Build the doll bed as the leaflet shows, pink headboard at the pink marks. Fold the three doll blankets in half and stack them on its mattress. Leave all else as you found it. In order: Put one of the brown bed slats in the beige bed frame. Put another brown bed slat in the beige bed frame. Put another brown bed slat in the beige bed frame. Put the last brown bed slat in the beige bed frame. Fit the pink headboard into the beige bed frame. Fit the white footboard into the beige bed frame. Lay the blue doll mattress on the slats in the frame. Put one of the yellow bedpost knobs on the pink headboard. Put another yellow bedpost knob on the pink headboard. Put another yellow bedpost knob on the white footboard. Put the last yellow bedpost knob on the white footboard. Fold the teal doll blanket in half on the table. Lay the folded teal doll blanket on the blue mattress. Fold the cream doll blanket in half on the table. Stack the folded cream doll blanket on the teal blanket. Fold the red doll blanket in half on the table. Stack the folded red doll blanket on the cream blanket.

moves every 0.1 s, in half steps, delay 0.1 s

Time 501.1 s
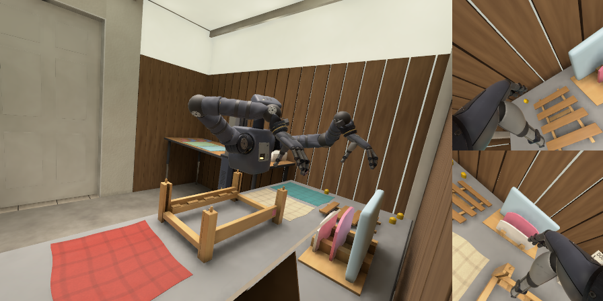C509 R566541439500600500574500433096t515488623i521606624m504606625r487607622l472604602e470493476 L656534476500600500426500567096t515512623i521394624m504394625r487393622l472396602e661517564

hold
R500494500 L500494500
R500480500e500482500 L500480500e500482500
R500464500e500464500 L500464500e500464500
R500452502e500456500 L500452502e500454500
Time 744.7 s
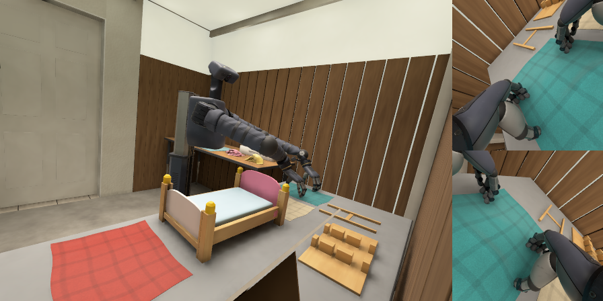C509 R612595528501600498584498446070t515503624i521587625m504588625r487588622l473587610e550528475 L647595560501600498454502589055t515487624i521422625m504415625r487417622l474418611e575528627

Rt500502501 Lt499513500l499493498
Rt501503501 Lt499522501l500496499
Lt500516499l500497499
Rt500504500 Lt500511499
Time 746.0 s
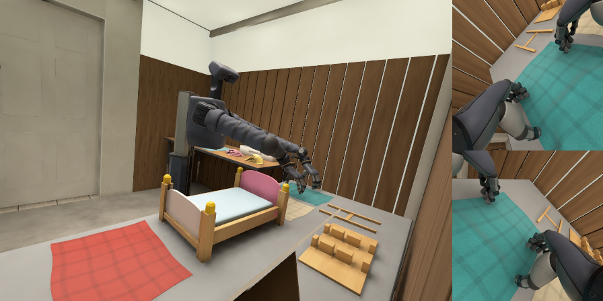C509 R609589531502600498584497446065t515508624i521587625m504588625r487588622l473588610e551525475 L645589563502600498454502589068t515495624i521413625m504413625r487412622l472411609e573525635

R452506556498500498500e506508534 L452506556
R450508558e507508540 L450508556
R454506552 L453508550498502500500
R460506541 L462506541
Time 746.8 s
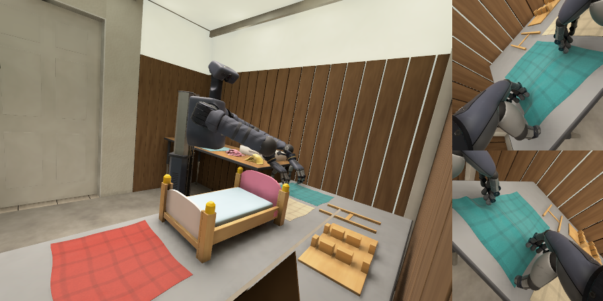C509 R594591549503600496584495445066t515507624i521587625m504588625r487588622l473588610e552530487 L629591581503600497455505589067t515494624i521413625m504413625r487412622l472411609e562524656

Le502496500
R500500500
hold
Rt500502500i500498500m500499500 Lt500498500i500502500m500501500l500501500
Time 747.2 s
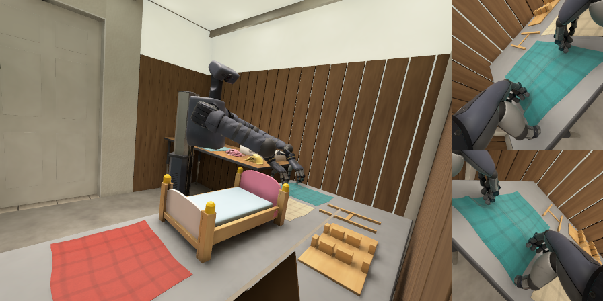C509 R593591549503600496584496446066t515507624i521587625m504588625r487588622l473588610e551531487 L629591581503600497455504589067t515494624i521413625m504413625r487412622l472411609e562523656

Rt500506500i500494500m500495500r500495500l499498500 L500502500t500494500i500506500m500505500r500505500l500506500
R498502504l499498500e496510502 L500502502498500500500l500506500
R497504508500500498500t500505500i500494500m500495500r500495500l500499499e493520507 L498504502498502500500t500494500i500506500m500505500r500505500l500505500
R497506510500502498500t500501500i500499500m500499500r500495500l500500498e491522509 L496506504498504500500t500498500i500501500m499500500r500504500
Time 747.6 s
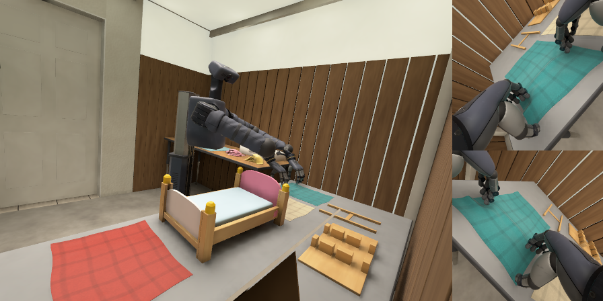C509 R593591550503600496584496446056t515512624i521582625m504583625r487584622l473583611e551533488 L629591581503600496455505589057t515489624i521418625m504417625r487417622l472417609e561524657

R495508513500504498500t500508499i500495500m500498499l499499498e491522513 L496508504498504500500t500491500i500505500m500502500
R496508515t499502500i500499500m500497500r500498500l499504498e492522515 L498510504498502500500t500498500i500501500m500502500
R495510513500502498500t500508500i500495500m500497500l499500499e491522513 L498512504498502500500t500492500i500505500m500503500
R497512510500502498500t500498500i500501500l500499500e491522511 L500512502t500503500i500499500
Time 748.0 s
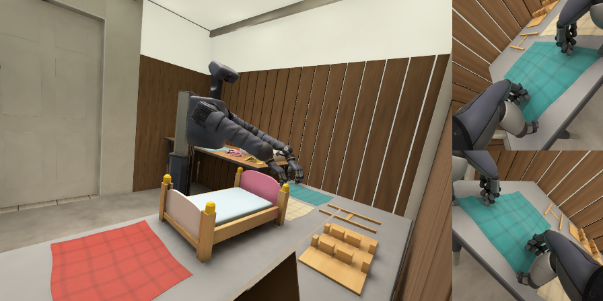C509 R592592552504600496583494444048t515516624i521578625m504580625r487580622l472584609e549538491 L628593582503600494457506590048t515483624i521422625m504420625r487420622l472418609e561525657

R499514506t500497500e491518509 L500510500
R500512502e494510505 L500508500
R500510500e498504502 L500508500
R500508500
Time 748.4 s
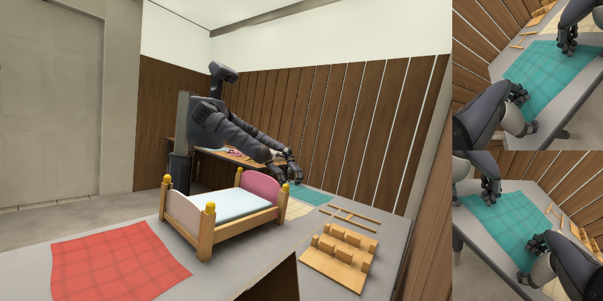C509 R592595554505600496582494443049t515515624i521579625m504579625r487580622l472582609e548540492 L628595582503600494458507590050t515485624i521421625m504421625r487420622l472418609e561526656

L498506500
hold
L500506500
Rt501499501
Rt501498501 Lt501501501
R500508498500502502500 L500506500502500502500
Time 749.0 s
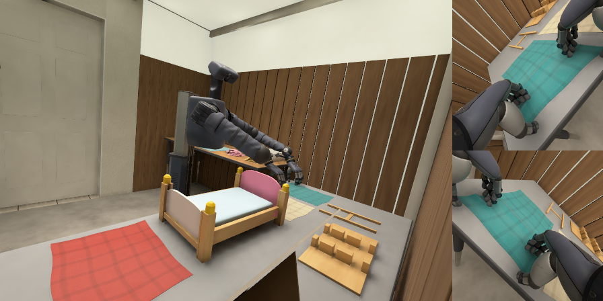C509 R592595554505600497582494443049t515515624i521579625m504579625r487580622l472582609e548540492 L628595582503600494458506590050t514486624i521421625m504421625r487420622l472418609e561526656

R500508498502502504500 L500506500506500503500
R502506498505500506500 L500506500506500503500
R502506498505500506500 L500506500506500503500
R500506500502500504500t501497500 L500506500504500504500t502501500
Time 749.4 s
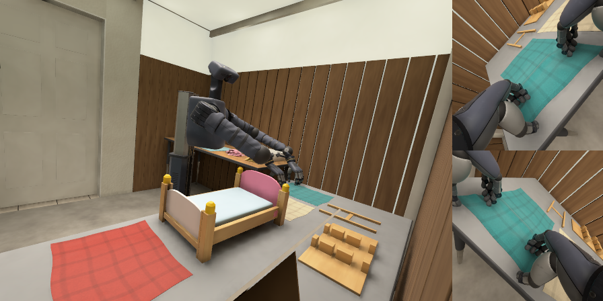C509 R592595553501600500582499443049t515515625i521579625m504579625r487580622l472582609e547541491 L628595582501600498458502591050t514485625i521421625m504421625r487420622l472418609e562525655

L500504502502500502500
Rm500501500
Lt501501500
Rt501499500m500500501r500499500l500499500 Lt500499500r500501500l500502500
Rt500504500i500495500m500496500r500495500l500495500 Lt499495499i500505500m500504500r500505500l500506500
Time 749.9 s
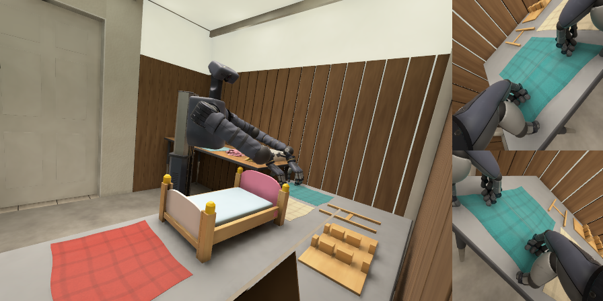C509 R592596553501600500582500443049t515515624i521579625m504579625r487580622l472582609e547541491 L628595582500600500458500591050t516486625i521421625m504421625r487420622l472418609e563525654

Rt500505500
Ri500495500m500495500r500494500l500495500 Lt499495500m500505500r500505500l500506500
Rt500505500i500496500r500494500l500495500 Lt500496500i500505500m500505500r500506500l500506500
Rt500505500i500496500m500495500r500494500l500495500 Lr500506500l500506500
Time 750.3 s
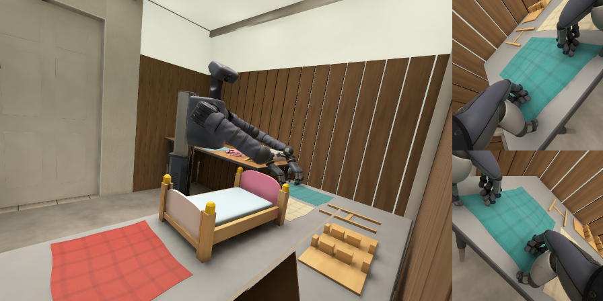C509 R592595553501600500582500443044t515516625i521574625m504577625r487573622l472575609e547541491 L628595582500600499458501591041t515480624i521426625m504424625r487427622l472426609e563525654

Rt500505500i500496500r500494500l500495500 Lt500496500i500504500m500505500r500506500l500505500
Rt500506500i500496500m500495500r500494500l500495500 Li500505500m500505500r500506500l500505500
Rt500506500i500496500m500495500r500494500l500495500 Lt500497500m500505500r500506500l500505500
Rt500507499i500496500m500495500r500494500l500495500 Lt500496500i500505500m500505500r500506500l500505500
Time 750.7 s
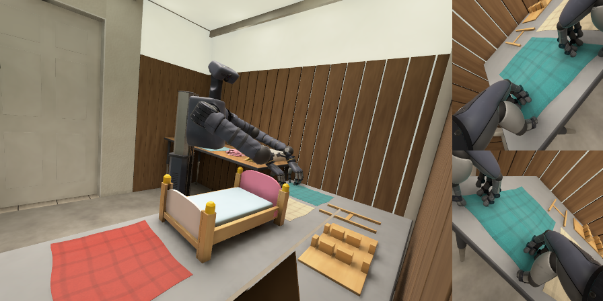C509 R592595554501600500582500443038t515519625i521569625m504574625r487565622l472569609e547541491 L628595582500600499458501591033t515476624i521430625m504427625r487435622l472433609e563525654

Rt500507499i500496500m500495500r500494500l500495500 Lt500496500i500505500m500505500r500506500l501505500
Rt500507500i500496500m500499500r500494500l500495500 Lt500496500i500506500m500505500r500506500l501505500
Ri500495500r500494500l500495500 Lt500496500i500506500m500506500r500506500l500505500
Rt500504500i500495500r500494500l501495500 Lt500496500i500507499m500506499r500506500l500505500
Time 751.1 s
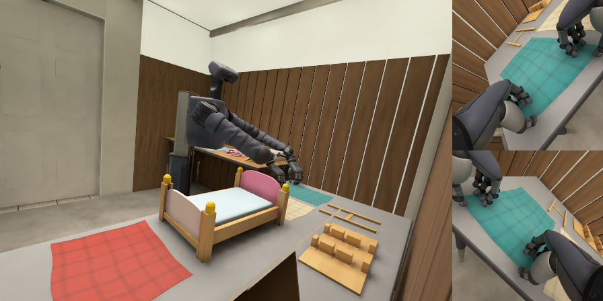C509 R592595553501600500582499443027t515526625i521564625m504573626r487557622l472562609e547541491 L628595581500600499458501591025t515472624i521433626m504433626r487442622l473439609e563525654

Rt500506500i500495500r500494499l501495500 Lt500496500i500503499m500506500r500506500l500505500
Rt500506500i500495500r500494499l500495500 Lt500496500m500505500r500506499l500505500
Rt500507500i500494500r500494500l500495500 Lt500495500m500505500r500506499l500505500
Rt500508500i500494500r500495500l500495500 Lt500495500m500505500r500505500l500505500
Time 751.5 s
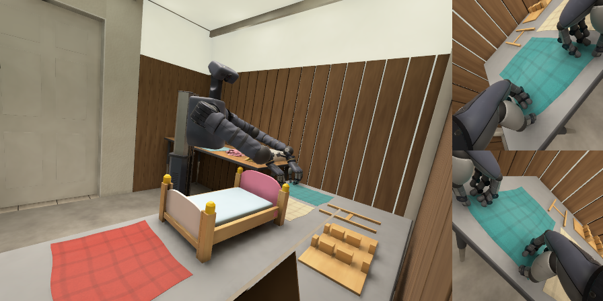C509 R592595554501600500582500443022t515529625i521559626m504573626r487550622l472556609e547541491 L628595582500600499457501591017t515468625i521434626m504439625r487450621l472446609e563525654

Rt500509499i500494500l500495500 Lt500494500m500505500l500505500
Rt501510499i500493500l500495500 Lt500494500m500505500
Rt501511499i500493499 Lt500493500m500506500
Rt501511499i500493499 Lt500493499m500502499
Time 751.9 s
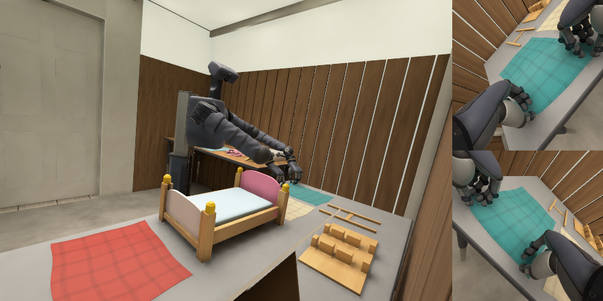C509 R592595554500600501582500443014t515533626i521551626m504573626r487547621l472550609e547541491 L628595582500600499458501591009t515463625i521436625m504443626r487453622l472450609e563525654

Rt500512499 Lt500492499
R504508496498500500500t501511498i500499500m500499500r500507500l500503500 Lt500492499
Rt501513496i500499500m500497499r500508500l500507500 Lt499494500
R505508493t502517494i499496498m500496499r500506500l500506500 Lt500494498i500503500m500502500r500493500l500493500
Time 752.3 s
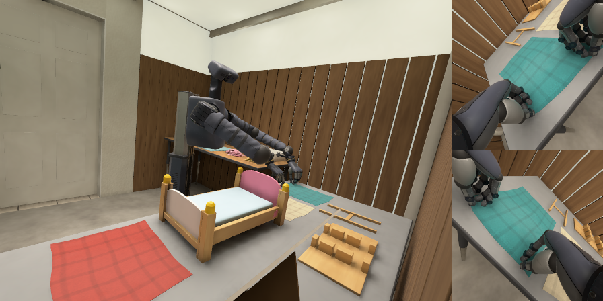C509 R591595554500600500582500443007t514538626i521548625m504571625r487552621l472552609e547541491 L628595582500600500457500590005t516459626i521436625m504443625r487453622l472451609e563525655

Rt502516494i499494498 Lt500490496i500505499m500504499r500494500l500494500
Lt500486495i500508499m500506499r500497500l500497500
Rt502512496 Lt500487496
hold
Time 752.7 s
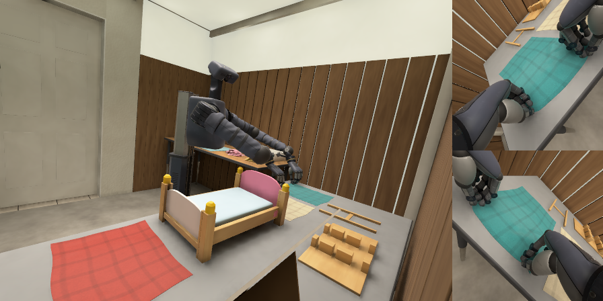C509 R592595554500600500582500443002t514541625i521549625m504569625r487554621l472556609e547541491 L628595582500600500458500591000t516456625i521440625m503445626r487448622l472446609e563525654

Li500504498m501505498
hold
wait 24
R502504498t503515495i499492497m500498500 Lt500485494i500504499m500506497
R502502498t504524490i498487495m501496499 L502504498t501476489i500509497m501508496
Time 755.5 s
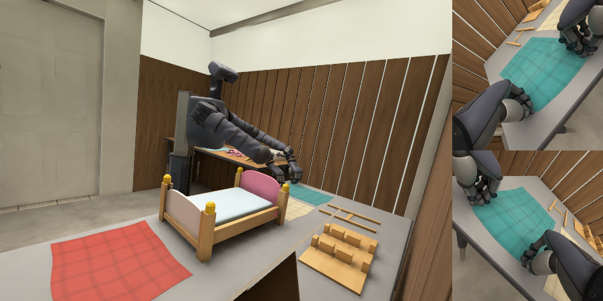C509 R592595554500600500582500443002t514542625i521549625m504568625r487554621l472556609e547541491 L628595582500600500458500591000t516455625i521442624m504445626r487448622l472446609e563525655

Rt505531484i498483492m501494498 Lt502469484i499512495m501511495
Rt506530485i499482492 L500502500
Li499513495
R500500500t508518490r500499500
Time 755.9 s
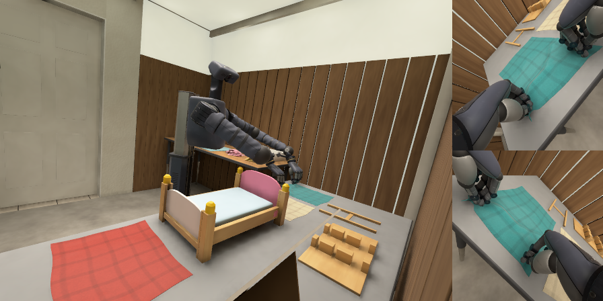C509 R592596553500600500582500443000t510554620i520544624m505564623r487554621l472556609e547541491 L628595582500600500458500591000t515448622i521441625m504449624r487448622l472446609e563525654

Rt508518490m500497499l500499500
L502500500t503477488
hold
R500498500
Lm500504498
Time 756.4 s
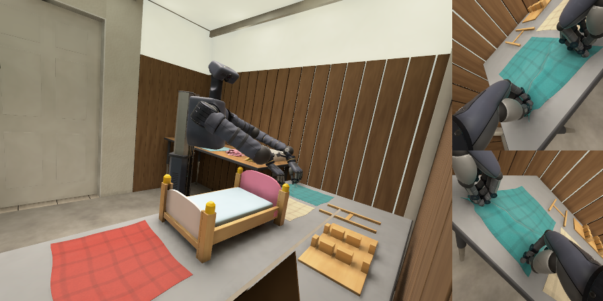C509 R592596553500600500582500443000t510555619i521544623m505565623r487553621l472555609e547541491 L628595582500600500458500591000t515446622i522440625m504451623r487448622l472446609e563525654

R500498500 L500498500
R500494500 L500494500
R500492500 L500492500
R500488500t507515492i499492495m500498499 L500488500
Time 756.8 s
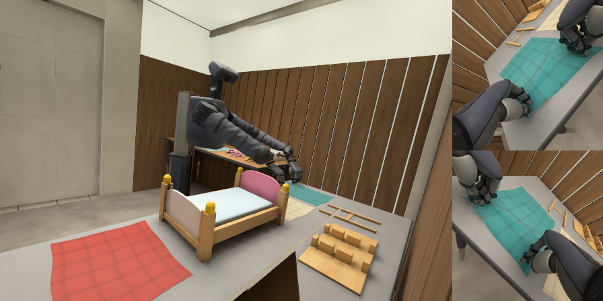C509 R592595554500600500582500443000t510555619i521544623m505565623r487553621l472555609e548540491 L628594582500600500458500591000t515446622i522440625m504451623r487448622l472446609e563525655

R500486500t506507498i500496497m499500500 L500484500
R500484500t505499502i501501499m500503501 L500484500
R500484500t504492505i501505501m500504502 L500484500
R500488500t503488505i501507501m500499501r500498500l500498500 L500486500
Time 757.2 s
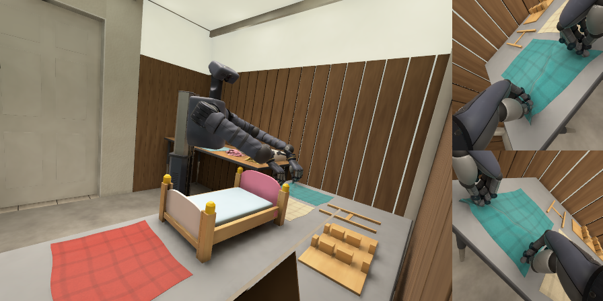C509 R592591553500600500582500443000t511554621i522545623m504567624r487553621l472555609e548539490 L628591582500600500458500591000t515446622i522440625m504451623r487448622l472446609e562523656

R500492500i501506502m500497501 L500490500
R500494500t503491503m500495500 Lt503481488
Rm500495500 Lt503481487
Rm500495500
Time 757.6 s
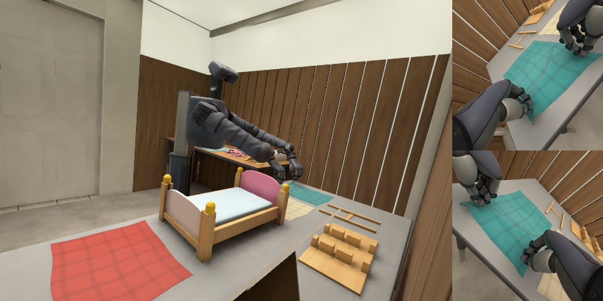C509 R592590554500600500582500443000t511546624i522549624m504564625r487551621l472553609e548538490 L628590582500600500458500591000t515446621i522440625m504451623r487448622l472446609e562523656

Rt502497501m500495500 Lt502488493i499512496m501502499
Rt501491501i501507500m500497500r500508500l501507500 L500500498t501493496i499508498m501500500
R502500496t501483501i501515500m500507500r500514500l500513500 L504498496t500509502i500495502m500487504r499487503l498489502
R505498489t501477500i501519500m500515500r500523500l500518500 L507496491t498542506i501471503m499462506r499466504l496469501
